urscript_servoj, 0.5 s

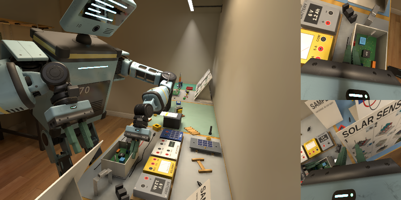R joints 82 66 -56 136 -123 91 62, 452 -292 242, 56 -4 -83, 0 -100 5, 27. L joints 96 26 -107 110 -126 35 26, 423 -43 63, 19 -61 -77, -95 -30 0, 2. Torso joints 463. Base. Camera 823 -537 505, -52 80 -29, 83 56 5
servoj([1.4247, 1.1505, -0.9722, 2.3789, -2.1524, 1.5940, 1.0750]) # right
rq_move(193) # right
servoj([1.6821, 0.4602, -1.8713, 1.9125, -2.2048, 0.6155, 0.4533]) # left
rq_move(249) # left
set_torso([0.463])
set_base([0.000, 0.000, 0.0000])

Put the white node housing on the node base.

servoj([1.4253, 1.1505, -0.9717, 2.3779, -2.1518, 1.5936, 1.0740]) # right
servoj([1.6715, 0.4572, -1.8722, 1.9029, -2.2118, 0.6121, 0.4488]) # left
rq_move(255) # left
